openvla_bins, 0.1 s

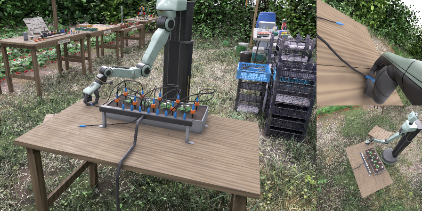R -471 0 1941, -7 94 34, -79 15 -59, 0, tips 22 41 128, 25 66 130, 8 52 80, -14 49 72. Base. Camera 1507, 3 -93 -38

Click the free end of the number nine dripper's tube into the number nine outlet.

127 126 128 128 128 128 1 128 126 129 128 130 129 128 128 129 128 128 128 128 128 128
